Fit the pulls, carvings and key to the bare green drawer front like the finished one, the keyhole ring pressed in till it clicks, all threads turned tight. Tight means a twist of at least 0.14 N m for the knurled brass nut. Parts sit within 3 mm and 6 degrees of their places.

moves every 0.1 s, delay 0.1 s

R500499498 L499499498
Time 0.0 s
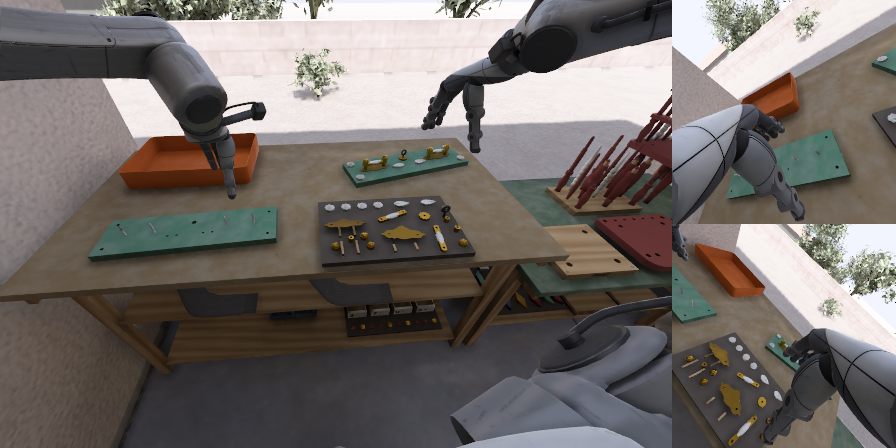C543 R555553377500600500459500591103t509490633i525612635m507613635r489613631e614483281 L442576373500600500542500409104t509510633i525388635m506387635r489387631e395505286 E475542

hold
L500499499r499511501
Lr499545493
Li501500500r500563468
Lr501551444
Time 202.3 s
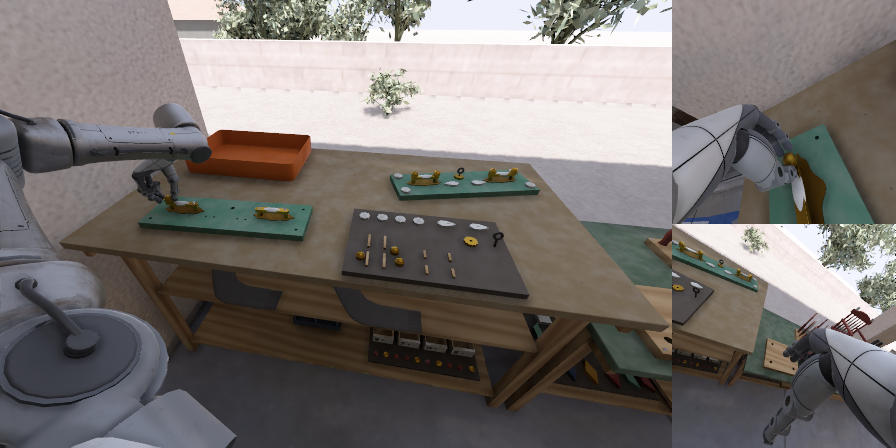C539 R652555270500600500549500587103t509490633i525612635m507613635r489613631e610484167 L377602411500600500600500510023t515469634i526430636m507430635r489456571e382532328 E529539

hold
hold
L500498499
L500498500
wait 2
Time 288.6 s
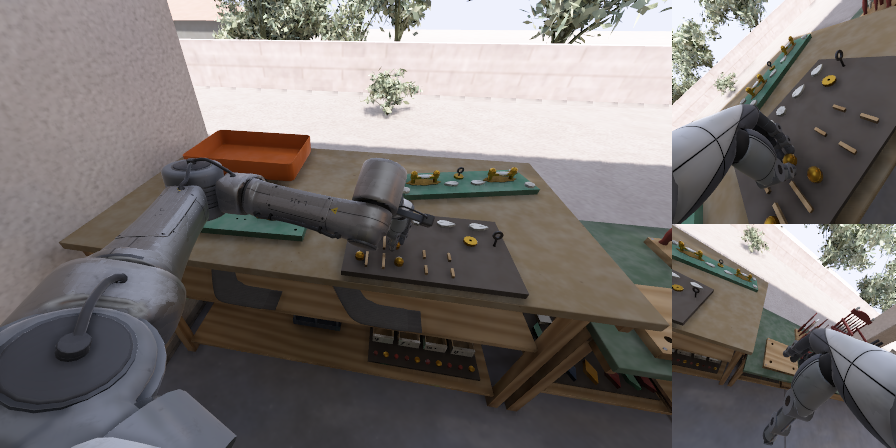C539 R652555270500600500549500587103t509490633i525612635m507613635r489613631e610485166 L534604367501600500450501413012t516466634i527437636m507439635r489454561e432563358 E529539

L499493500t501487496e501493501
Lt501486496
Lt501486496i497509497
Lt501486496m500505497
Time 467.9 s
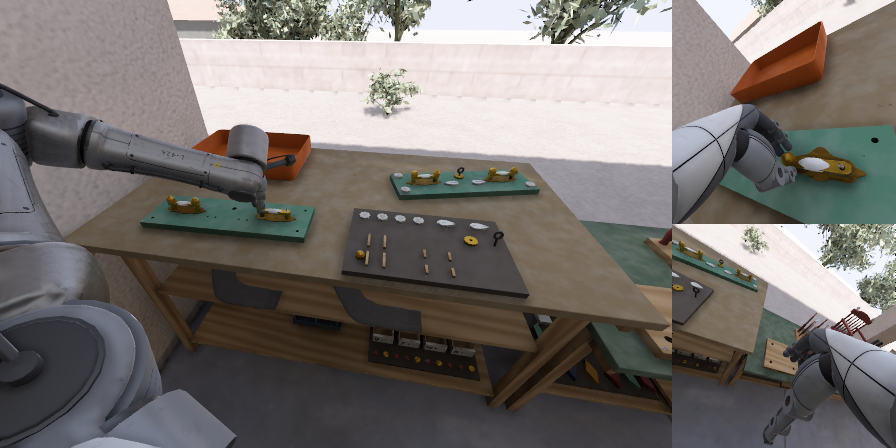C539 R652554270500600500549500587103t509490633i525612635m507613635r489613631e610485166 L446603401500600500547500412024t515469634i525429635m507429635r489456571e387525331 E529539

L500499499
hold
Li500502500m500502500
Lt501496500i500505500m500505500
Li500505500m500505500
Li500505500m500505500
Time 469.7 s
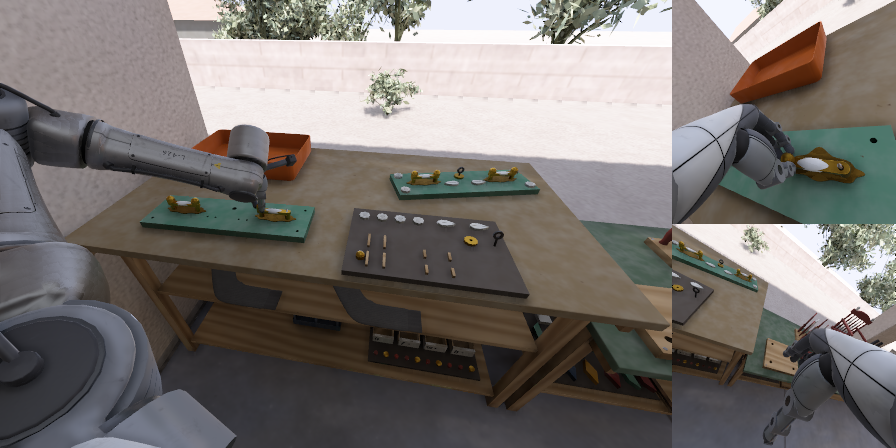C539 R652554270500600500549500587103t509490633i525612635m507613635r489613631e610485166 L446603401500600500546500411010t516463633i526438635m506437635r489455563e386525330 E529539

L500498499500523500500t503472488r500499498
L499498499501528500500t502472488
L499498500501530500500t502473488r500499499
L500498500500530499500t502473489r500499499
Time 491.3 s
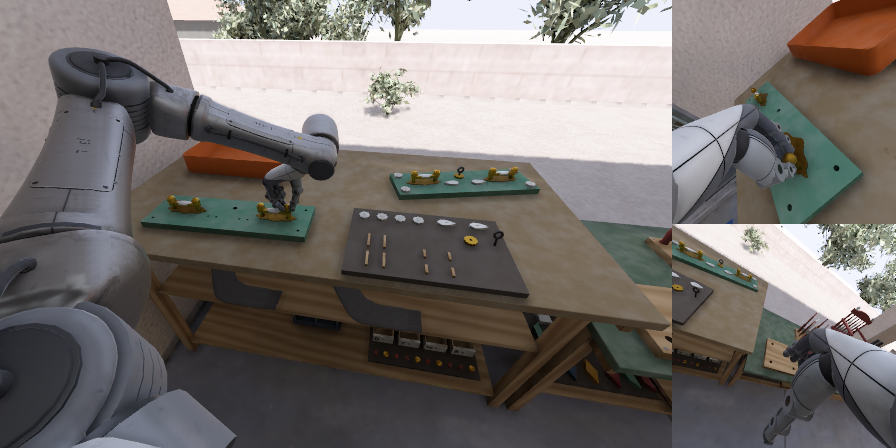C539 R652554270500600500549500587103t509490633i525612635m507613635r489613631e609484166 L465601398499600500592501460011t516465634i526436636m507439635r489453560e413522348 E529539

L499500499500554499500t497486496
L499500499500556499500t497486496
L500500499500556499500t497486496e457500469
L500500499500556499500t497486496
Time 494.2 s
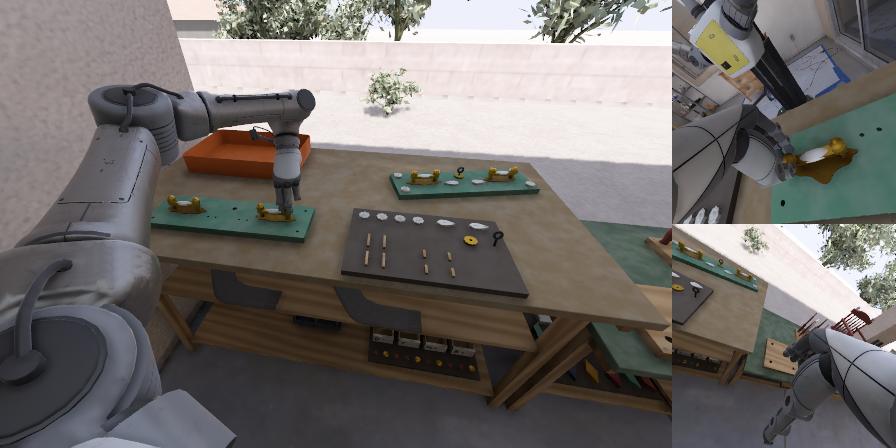C539 R652554270500600500549500587103t509490633i525612635m507613635r489613631e609484166 L465601398500600499488501599011t516465634i526437635m507439635r489453560e421533354 E529539

L498499501501490500500t500501500i500499500m500500501
L498498501500481500500m500499500
L498499501500472500500t500501500
L498500500501462500500t500501500i500500499m500500499e476493489
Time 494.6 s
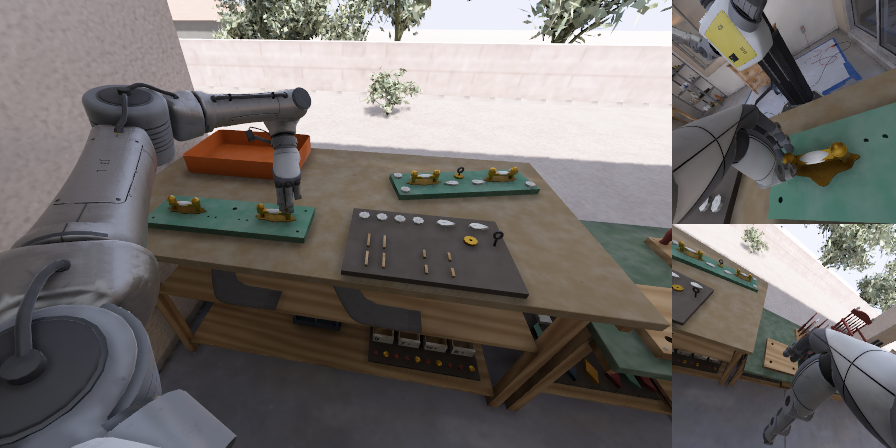C539 R652554270500600500549500587103t509490633i525612635m507613635r489613631e609485166 L465601399500600499469501595015t516466634i526434636m507436636r489453560e416533353 E529539

L499499500501452500500t500502500i500499500m500500499
L499498500500447500500t499505500i499495500m500497499r500501501
L499499500500445499500t500503500m500495499r500502505e460487474
L499499500501446499500t500501500i499498500m500495499r500503507
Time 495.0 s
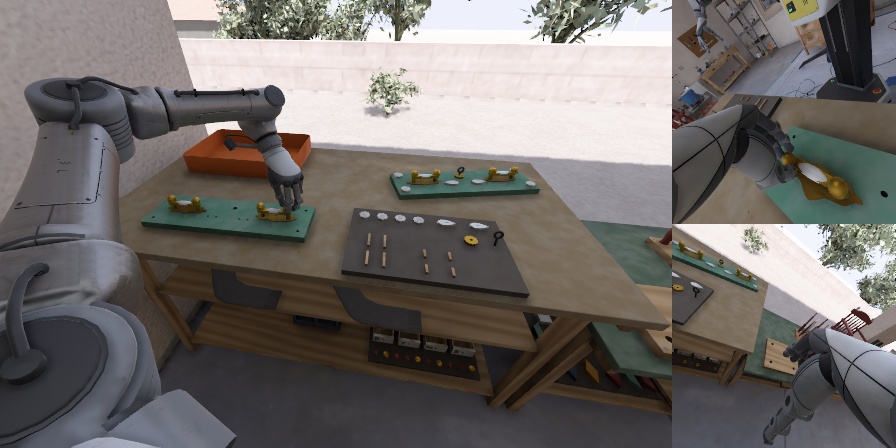C539 R652554270500600500549500587103t509490633i525612635m507613635r489613631e610484166 L465601399499600499416499555022t515469634i526431636m507433636r489454561e401528343 E529539

L499498499501445499500t500499500m500498500r500502507
L500498499501449499500r500501505
L500498499502456498500t500499500m500501500r500500504e479486476
L500498500502460498500
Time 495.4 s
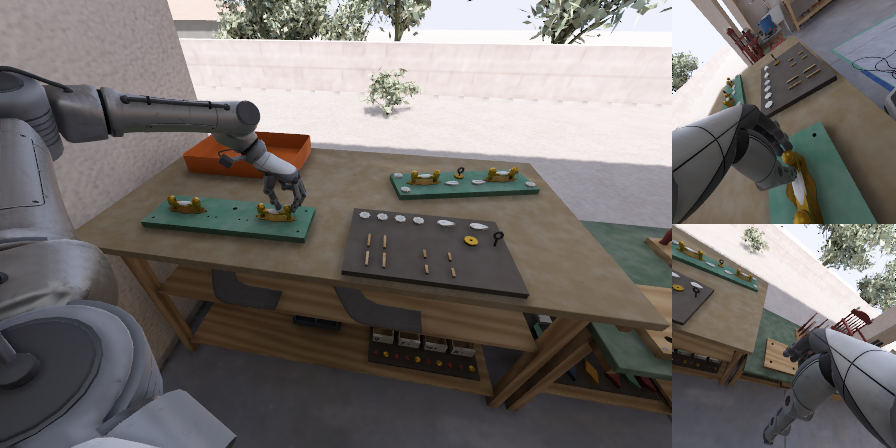C539 R652554270500600500549500587103t509490633i525612635m507613635r489613631e610485166 L464602399498600499402498483024t515469634i525430636m507429635r489457569e389522332 E529539

L501498499501462498500
L502498498501464498500
L502497497501465499500
L502498497501463499500
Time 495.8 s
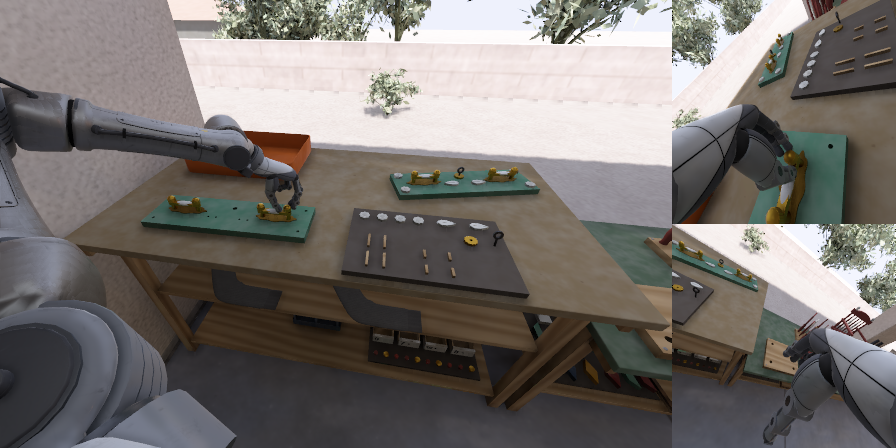C539 R652554270500600500549500587103t509490633i525612635m507613635r489613631e610485166 L464602399499600499424498434023t515469634i525430636m507430635r489456571e384521327 E529539

L502498498502459498500
L502498499502455499500
L501499500501452499500
L501499500501449499500
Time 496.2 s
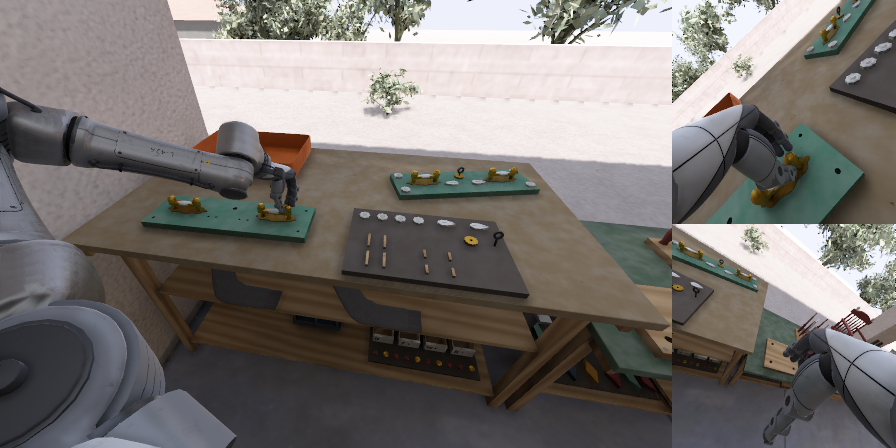C539 R652554270500600500549500587103t509490633i525612635m507613635r489613631e610485166 L465601399500600500477500403023t515469634i525430636m507430635r489456571e387523330 E529539

L501499499500447500500e536499531
L502498499500450501500
L502498499500457501500t500498499
L501499498500465501500
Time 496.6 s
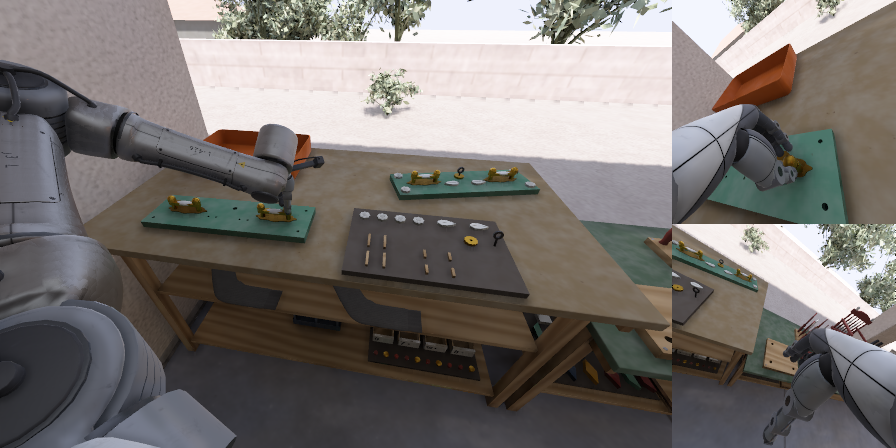C539 R652554270500600500549500587103t509490633i525612635m507613635r489613631e610485166 L465601399501600501549500413024t515470635i525430636m507430635r489456571e400523342 E529539

L500500498499475501500t501497499
L500499499499483501500e518497510
L500499499499489501500t501497500
L500499499500493500500
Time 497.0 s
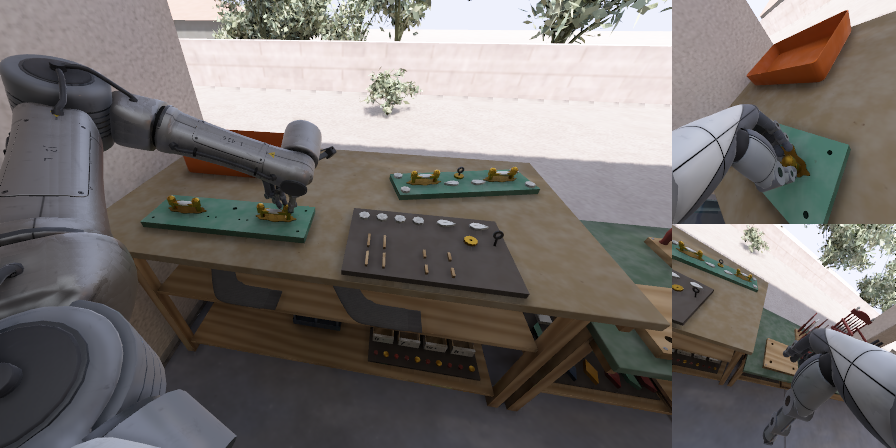C539 R652554270500600500549500587103t509490633i525612635m507613635r489613631e610485166 L465601399500600501576500434023t515469634i525430636m507430635r489456571e408523346 E529539

L500500499500497500500
hold
hold
hold
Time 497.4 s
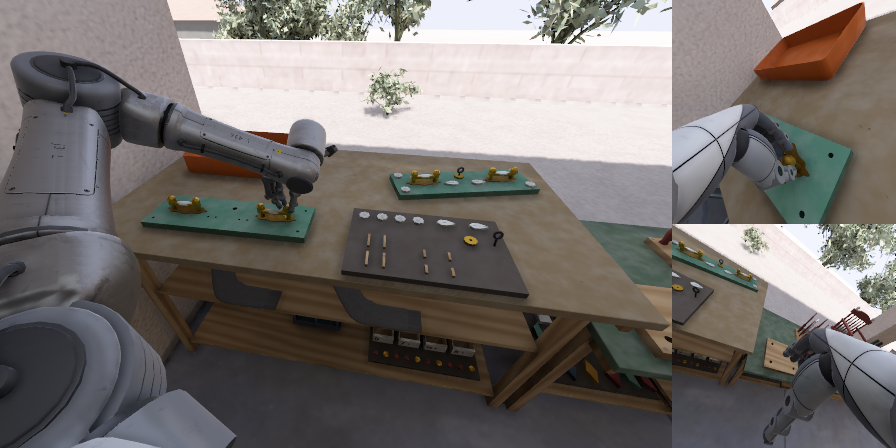C539 R652554270500600500549500587103t509490633i525612635m507613635r489613631e610485166 L465601399500600500578500438022t515468634i525430636m507430635r489456571e408523346 E529539

L499499498
L499499497
hold
Lt500499500
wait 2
Lt500500499i500505500m500503500
Lt500501500i500506500m500505500
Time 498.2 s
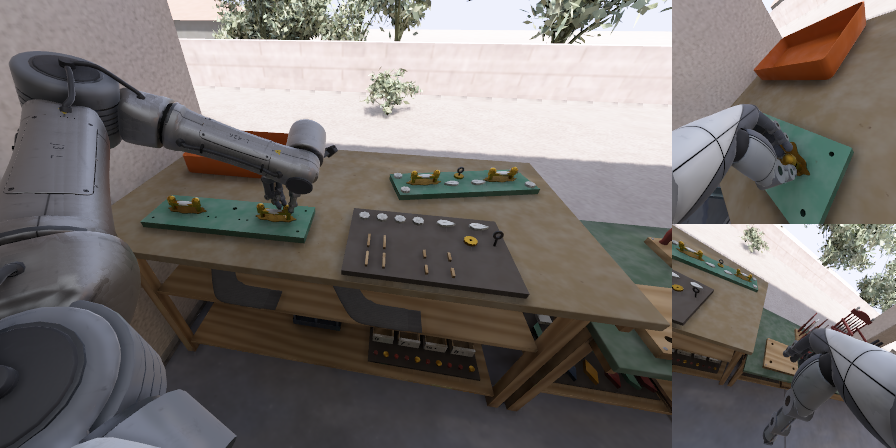C539 R652554270500600500549500587103t509490633i525612635m507613635r489613631e610485166 L465601398500600500578500438021t516467634i525430636m507430635r489456571e408523346 E529539

Li500506499
Li500506499m500505500
Li500504500m500505500
Li501500500m500505500
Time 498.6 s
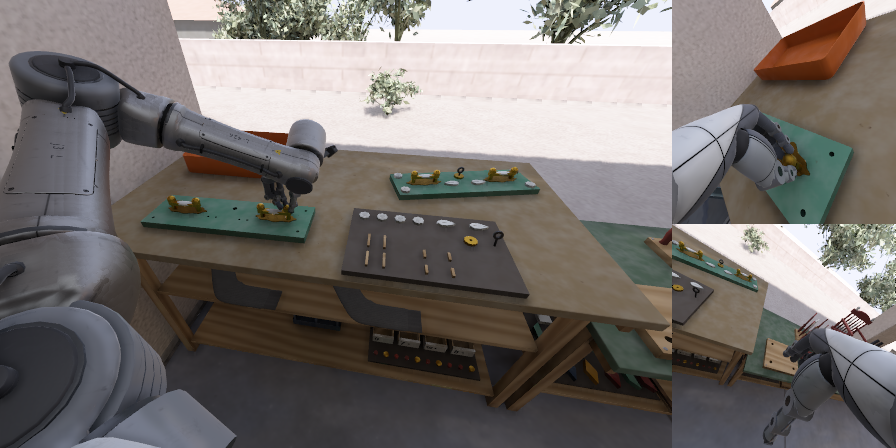C539 R652554270500600500549500587103t509490633i525612635m507613635r489613631e610485166 L465601398500600500578500438016t515469634i526437636m507436635r489456571e408523346 E529539

Lt500497499i500502499m500501499
Lt501492498i499504498m500502498r500500499
Lt501489497i499506498m500504497r500500497
Lt501491498
Lt500491498r500500497
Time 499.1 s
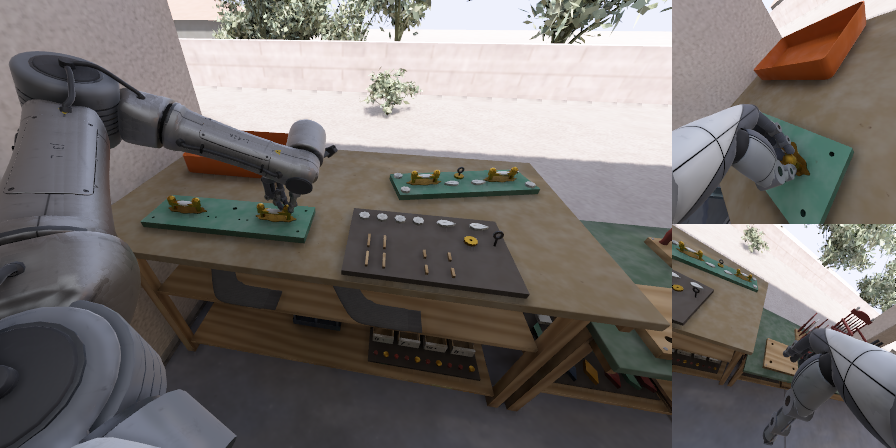C539 R652554270500600500549500587103t509490633i525612635m507613635r489613631e610485166 L465601398500600500578500438013t516466634i526438635m507437635r489456569e408523346 E529539

Lt500491498r500500497
L500499499500503500500t500491498r500500497
L500499499500508500500t500491498r500500497
L500499499500517500500t500492498r500499497
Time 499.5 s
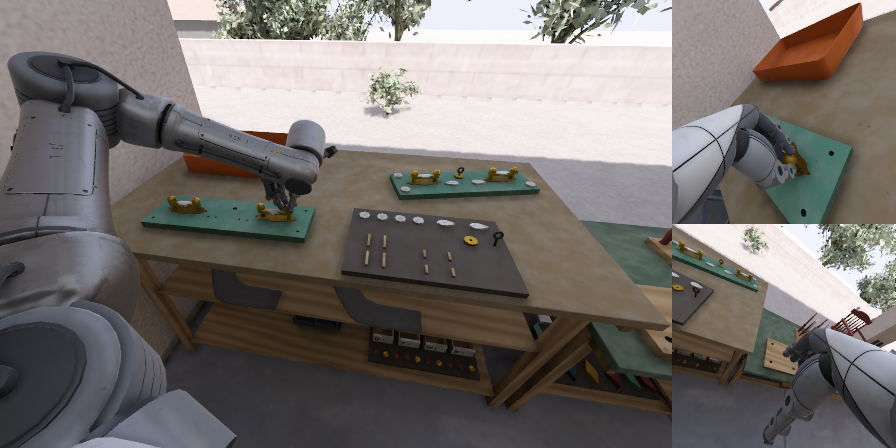C539 R652554270500600500549500587103t509490633i525612635m507613635r489613631e610485166 L465601398499600500575501433013t516466634i526438635m507437635r489456565e407523345 E529539

L500499499500527500500t500492498r500499497
L499499499500537499500t500492498r500499497
L499499499500546499500t500492498r500499498e464500474
L499499499500552499500t500491497i498506498m499505498
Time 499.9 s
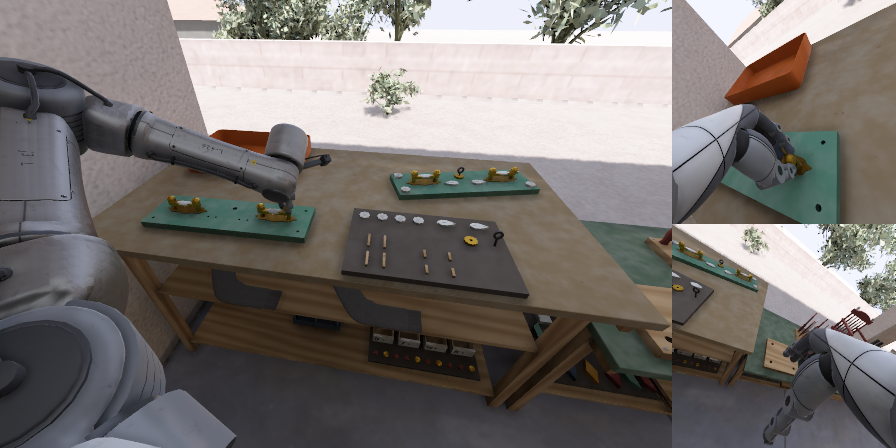C539 R652554270500600500549500587103t509490633i525612635m507613635r489613631e610485166 L465601398499600500531500405013t516466634i526438635m507437635r489455561e395523338 E529539

L499499499500553499500t500489497i498507498m499506498r500499499
L499499499500551499500t500488497
L499499499500548499500t500488497
L499500499500545499500t500488496i498508497
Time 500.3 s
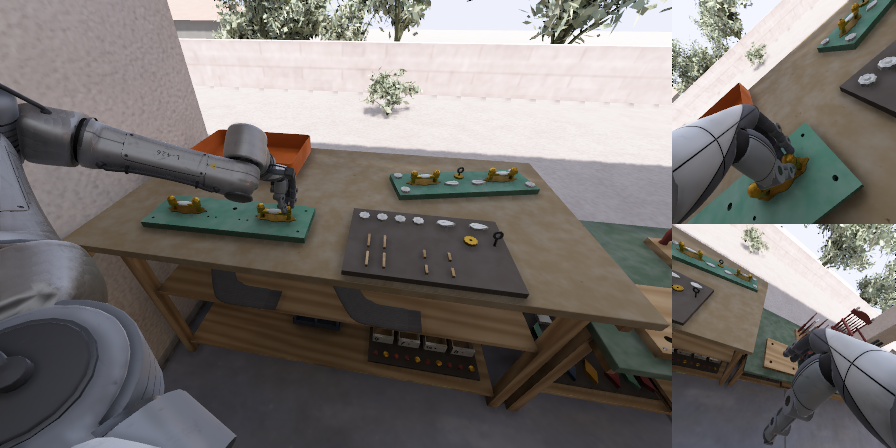C539 R652554270500600500549500587103t509490633i525612635m507613635r489613631e610485166 L465601398499600500457499410012t516465634i526437636m506437635r489454560e384523327 E529539

L499500499500540499500t500489496
L498499499500536499500t500489496e505492502
L498499500499534499500t500489497
L498499500499534500500t499489497
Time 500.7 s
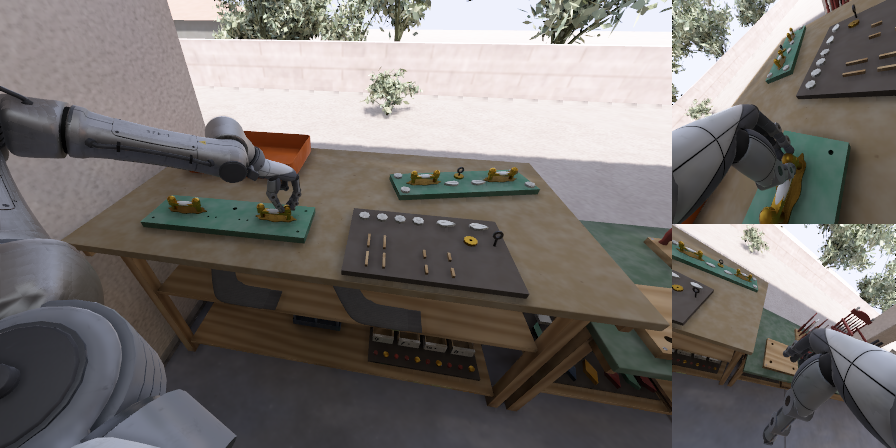C539 R652554270500600500549500587103t509490633i525612635m507613635r489613631e610485166 L465601399500600501416500446012t516465633i526437636m506438635r489454560e385521327 E529539

L499499499499535500500t499489497i498509497e511509515
L499499499499537500500t499490497i498510497
L499500499499543500500t499490497
L500499499499550500500t499490497
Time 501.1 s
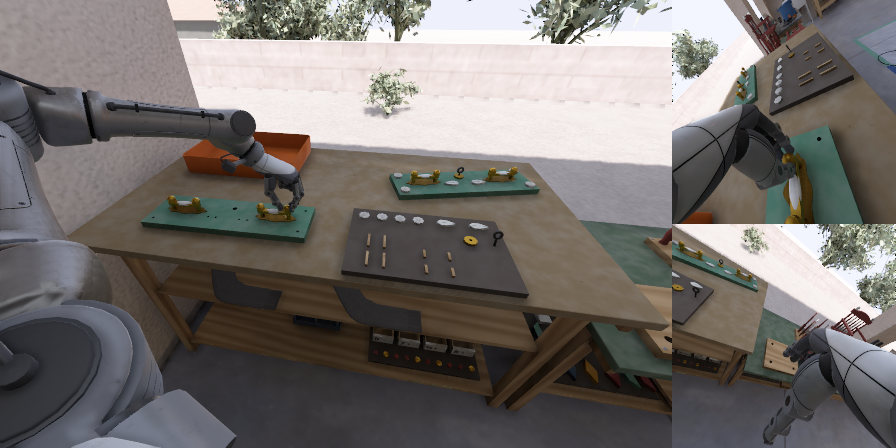C539 R652554270500600500549500587103t509490633i525612635m507613635r489613631e610485166 L465601399500600501400500499012t516465633i526437636m506437635r489454560e390525334 E529539

L500499499498553500500t499490497
L499499499498554500500t499490497
L499499499499554500500t498490497e545516532
L499499499499553501500t498490497
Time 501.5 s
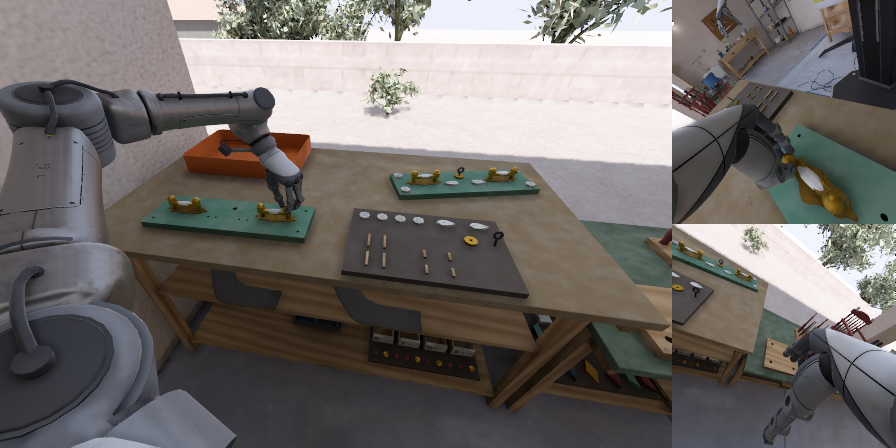C539 R652554270500600500549500587103t509490633i525612635m507613635r489613631e610484166 L465601398501600501429500571012t516465634i526437636m506437635r489454560e406532347 E529539

L499499499499546501500t498490497e541509522
L499499499499538501500t498490497e535502516
L499499499500528502500t498490497
L499499499500519502500t498490497
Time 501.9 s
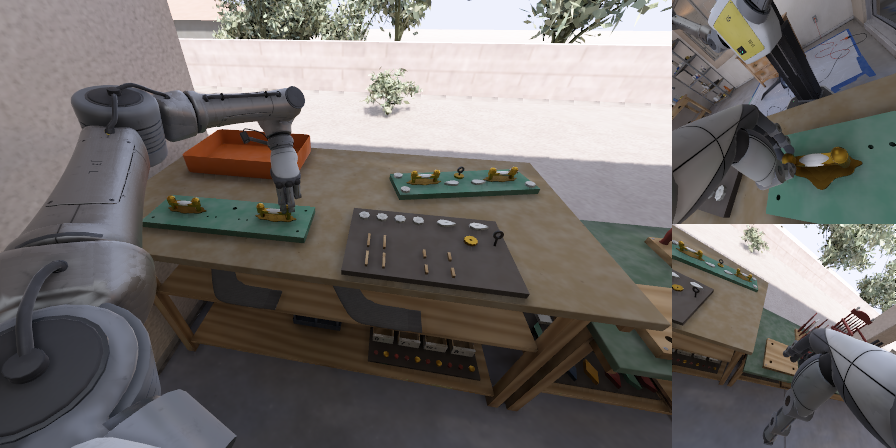C539 R652554270500600500549500587103t509490633i525612635m507613635r489613631e609484166 L465601398501600500479500598012t516465634i526437636m506437635r489454560e418533353 E529539

L499499499499510501500t498490497
Lt498489497
Lt498489497
Lt497489497
